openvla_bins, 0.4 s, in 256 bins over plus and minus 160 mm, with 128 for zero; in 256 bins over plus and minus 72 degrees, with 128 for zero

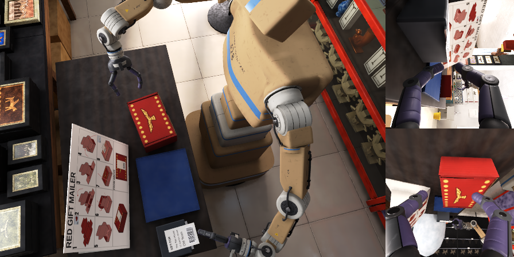R -272 -167 1200, 18 79 59, 92 -35 19, 78, tips 0 -47 146, 0 48 147. L 33 384 1047, -95 -29 12, 0 -38 -92, 18, tips 0 17 146, 0 -18 146. Base. Camera 1191, 4 -39 -92

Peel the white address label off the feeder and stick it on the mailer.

128 128 128 128 128 128 159 128 128 128 128 128 128 115 131 127 128 128 128 11 128 123 128 128 132 128 128 128 128
